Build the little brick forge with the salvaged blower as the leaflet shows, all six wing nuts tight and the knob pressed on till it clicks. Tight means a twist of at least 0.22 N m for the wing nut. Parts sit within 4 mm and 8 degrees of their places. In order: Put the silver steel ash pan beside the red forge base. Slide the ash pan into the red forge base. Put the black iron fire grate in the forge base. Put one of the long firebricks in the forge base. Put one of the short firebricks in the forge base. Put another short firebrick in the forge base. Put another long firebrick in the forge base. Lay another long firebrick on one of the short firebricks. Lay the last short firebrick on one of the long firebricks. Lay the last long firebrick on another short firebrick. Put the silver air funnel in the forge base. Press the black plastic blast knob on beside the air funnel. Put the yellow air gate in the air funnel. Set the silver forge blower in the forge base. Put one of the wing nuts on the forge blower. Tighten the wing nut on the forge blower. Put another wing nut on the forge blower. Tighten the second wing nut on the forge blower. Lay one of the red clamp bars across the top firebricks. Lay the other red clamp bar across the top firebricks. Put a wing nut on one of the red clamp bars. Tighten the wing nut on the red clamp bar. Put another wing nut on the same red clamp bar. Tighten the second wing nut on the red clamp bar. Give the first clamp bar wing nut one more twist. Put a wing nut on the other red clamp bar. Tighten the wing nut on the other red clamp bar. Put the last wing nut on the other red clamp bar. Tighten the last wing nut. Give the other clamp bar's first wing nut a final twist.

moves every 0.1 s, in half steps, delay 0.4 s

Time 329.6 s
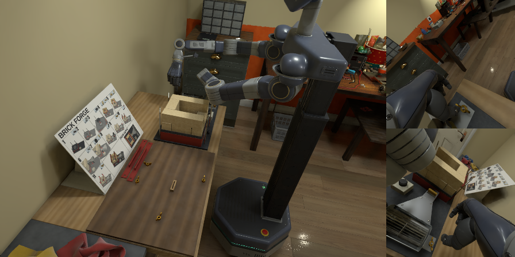C536 R491675590506600498479500402029t515517624i515577626m506544574r490541566l479539560e567620621 L553699596507600501433505426027t514482624i515423625m507457574r490460566l479461560e538633503

L516500497
L520500495t504498500
L520498493
L517498489
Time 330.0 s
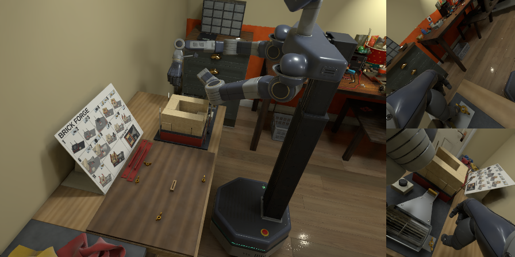C536 R491675590506600498479500402029t515517624i515577626m506544574r490541566l479539560e567620621 L553699596507600501433505426027t514482624i515423625m507457574r490460566l479461560e538633503

L515500485
L513500483t506498500
L511500481e491498489
L509502481t507500500
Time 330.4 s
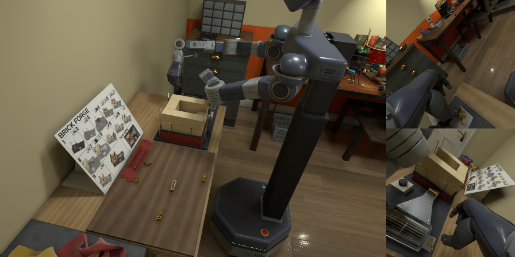C536 R491675590506600498479500402029t515517624i515577626m506544574r490541566l479539560e567620621 L556699596507600502433506426028t513483624i515423625m507457574r490460566l479461560e538634502

L501502480t506503500
L497502480t504504500
L495502480t502506500
L491502483t501506500
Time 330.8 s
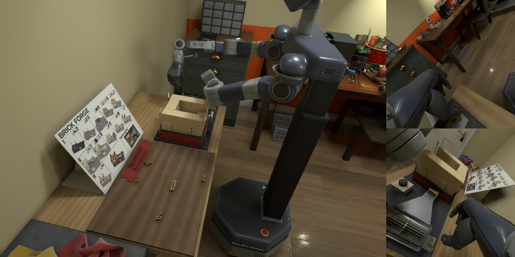C536 R491675590506600498479500402029t515517624i515577626m506544574r490541566l479539560e567620621 L558699593507600502433506426024t515479624i515423625m507457574r490460566l479461560e536634500

L489502487t500507501
L487500489t499507501
L485500491t498507501
L484500495t497506500
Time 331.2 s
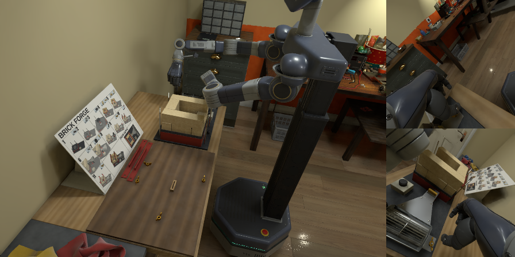C536 R492675590506600498479500402029t515517624i515577626m506544574r490541566l479539560e567620621 L558699590507600501433506426024t519479624i515423625m507457574r490460566l479461560e535634497

L486500499t496504500
L488498503t495503500
L488498507
L491498509t495501500
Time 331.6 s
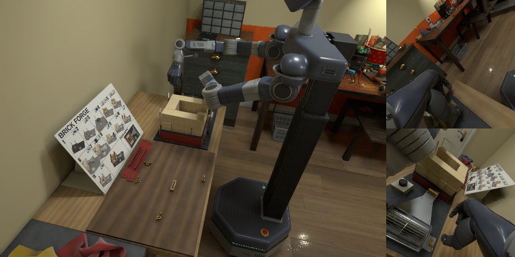C536 R492675590506600499479500402029t515517624i515577626m506544574r490541566l479539560e567620621 L555699588507600501433505426029t519484625i515423625m507457574r490460566l479461560e534635495

L493498511t495499500
L495498510
L499498512t495498499
L501498512t495497499
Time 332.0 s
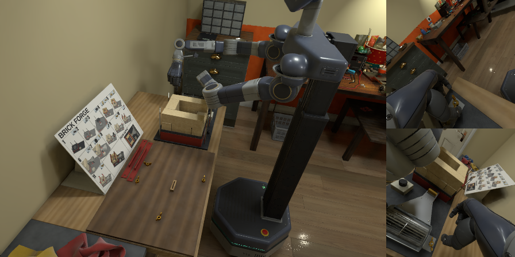C536 R491675590506600499479500402029t515517624i515577626m506544574r490541566l479539560e567620621 L552699590507600501433505426032t517487625i515423625m507457574r490460566l479461560e535635496

L505498512
L509498511t497495500
L511498511
L513498509t498494500
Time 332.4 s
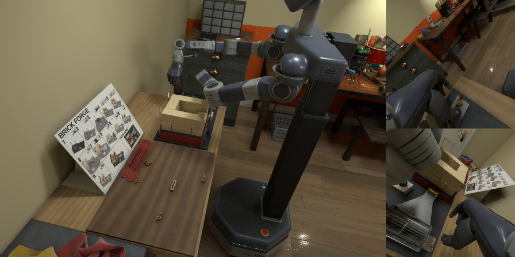C536 R491675590506600499479500402029t515517624i515577626m506544574r490541566l479539560e567620621 L551699592507600501434505426032t515487624i515423625m507457574r490460566l479461560e536634499

L514498505t499493500
L518498503t500493499
L520498499t502493499
L520498495t503494499e496496500
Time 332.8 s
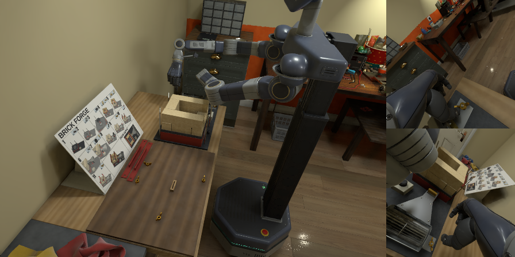C536 R491675590506600499479500402029t515517624i515577626m506544574r490541566l479539560e567620621 L552699595507600501433505426032t513487624i515423625m507457574r490460566l479461560e538634502

L520498493t504494500
L517498491t505495500
L517500487
L515500483t506497500
